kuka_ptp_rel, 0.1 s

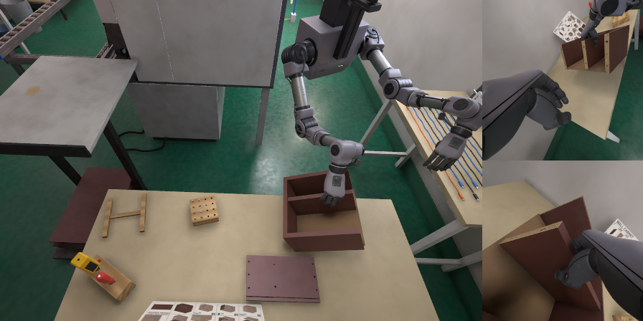R joints 39 3 82 -16 -88 23, 644 -351 957, -2 -3 -100, 87 -49 0, 11, tips 15 35 124, 22 61 125, 5 61 126, -12 61 122, -31 60 109. L joints 74 -13 44 26 -93 -45, 711 36 1094, 2 -3 -100, -43 90 -3, 16, tips 15 -32 124, 22 -63 125, 5 -62 125, -12 -63 122, -32 -64 110. Torso joints 431. Base. Camera 925 -927 1855, -54 28 -79, 42 91 3

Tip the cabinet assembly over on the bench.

R: PTP_REL {A1 1.21, A2 -2.39, A3 -5.14, A4 -5.23, A5 1.95, A6 0.24}
R: GRIP(0.0)
L: PTP_REL {A1 -0.03, A2 0.00, A3 0.06, A4 -0.01, A5 -0.03, A6 0.01}
L: GRIP(15.8)
